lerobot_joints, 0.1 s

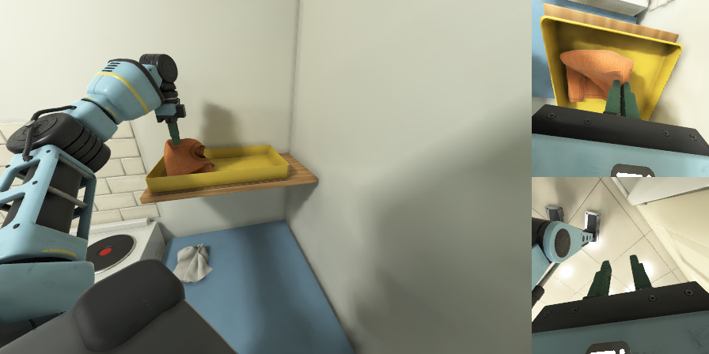R joints -13 37 -46 88 10 -47 29, 62 -284 550, 0 0 -100, 35 -94 0, 32. L joints 145 63 -112 52 89 -115 121, 395 648 1323, 6 8 -100, 68 73 10, 4. Torso joints 517. Base. Head 36 26. Camera 87 54 1473, 73 52 -44, 58 -81 0
{"right_j1.pos": -13.2, "right_j2.pos": 36.9, "right_j3.pos": -46.3, "right_j4.pos": 87.5, "right_j5.pos": 10.3, "right_j6.pos": -47.2, "right_j7.pos": 28.7, "right_grip.pos": 29, "left_j1.pos": 145.3, "left_j2.pos": 63.2, "left_j3.pos": -112.1, "left_j4.pos": 52.5, "left_j5.pos": 88.9, "left_j6.pos": -114.7, "left_j7.pos": 121.0, "left_grip.pos": 3, "t1.pos": 516.5, "forward.pos": 0.0, "left.pos": 0.0, "turn_left.pos": 0.0, "pan.pos": 35.6, "tilt.pos": 25.8}

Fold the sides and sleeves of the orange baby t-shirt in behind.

{"right_j1.pos": -13.2, "right_j2.pos": 36.9, "right_j3.pos": -46.3, "right_j4.pos": 87.6, "right_j5.pos": 10.3, "right_j6.pos": -47.2, "right_j7.pos": 28.8, "right_grip.pos": 29, "left_j1.pos": 146.1, "left_j2.pos": 63.0, "left_j3.pos": -115.4, "left_j4.pos": 51.0, "left_j5.pos": 90.5, "left_j6.pos": -113.6, "left_j7.pos": 119.1, "left_grip.pos": 2, "t1.pos": 516.3, "forward.pos": 0.1, "left.pos": 0.0, "turn_left.pos": 0.0, "pan.pos": 35.5, "tilt.pos": 25.8}
